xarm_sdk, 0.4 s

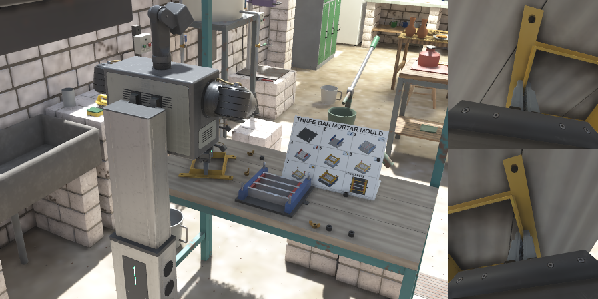R 447 62 886, 0 0 -100, -92 -39 0, 4. L 621 134 885, 0 0 -100, -92 -39 0, 4. Base. Camera -1230 -915 1933, 80 42 -43, 47 -88 1
right.set_servo_cartesian([447.3, 61.9, 886.0, 179.8, 0.0, -67.3])
right.set_gripper_position(29)
left.set_servo_cartesian([620.9, 134.0, 885.5, 179.9, 0.1, -67.4])
left.set_gripper_position(29)
base.move(0.0, 0.0, 0.0)

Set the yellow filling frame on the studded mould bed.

right.set_servo_cartesian([449.0, 44.0, 946.5, 179.9, -0.1, -62.9])
right.set_gripper_position(0)
left.set_servo_cartesian([616.7, 128.9, 946.1, 180.0, 0.1, -62.9])
left.set_gripper_position(0)
base.move(-0.2, 0.0, 0.0)
